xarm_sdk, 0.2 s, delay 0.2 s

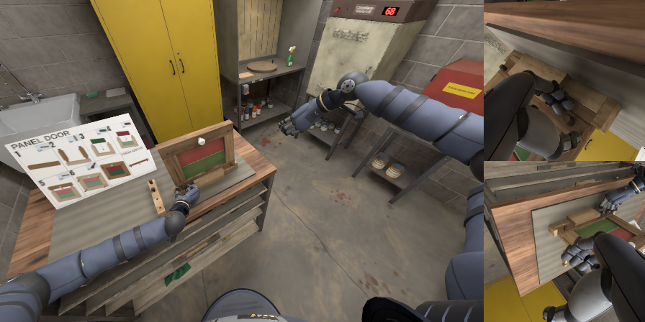R 656 -250 327, 84 17 -51, -49 63 -60, 69, tips 15 5 125, 21 89 125, 4 88 125, -13 89 122, -27 91 109. L 560 213 75, 84 52 -16, -39 77 50, 31, tips 15 -23 124, 24 -68 125, 6 -70 125, -10 -41 60, -22 -40 54. Base. Head -5 46. Camera 130 -7 670, 69 -6 -72, -9 -100 0
right.set_servo_cartesian([655.5, -249.9, 326.7, -130.3, 38.1, -106.4])
right.set_gripper_position(607)
right.move_thumb(14.7, 5.0, 124.6)
right.move_index(21.0, 88.7, 125.4)
right.move_middle(4.0, 88.4, 125.1)
right.move_ring(-12.7, 88.8, 121.7)
right.move_little(-27.3, 91.2, 108.5)
left.set_servo_cartesian([560.2, 213.5, 74.9, 107.6, 58.7, 137.3])
left.set_gripper_position(271)
left.move_thumb(15.2, -23.3, 124.3)
left.move_index(23.9, -68.2, 125.5)
left.move_middle(6.3, -69.6, 124.7)
left.move_ring(-10.1, -41.4, 59.8)
left.move_little(-21.8, -40.2, 54.3)
base.move(0.0, 0.0, 0.0)
head.move(-4.9, 46.0)

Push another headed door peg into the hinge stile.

right.set_servo_cartesian([656.2, -249.5, 326.4, -130.3, 38.1, -106.4])
right.set_gripper_position(603)
right.move_thumb(14.8, 4.5, 124.6)
right.move_index(21.0, 88.5, 125.4)
right.move_middle(4.0, 88.2, 125.2)
right.move_ring(-12.8, 89.3, 121.7)
right.move_little(-27.4, 91.9, 108.1)
left.set_servo_cartesian([561.4, 214.5, 74.6, 107.6, 58.6, 137.4])
left.set_gripper_position(302)
left.move_thumb(15.2, -23.5, 124.3)
left.move_index(23.9, -68.1, 125.4)
left.move_middle(6.3, -73.2, 125.4)
left.move_ring(-10.1, -40.2, 65.8)
left.move_little(-21.2, -38.4, 58.4)
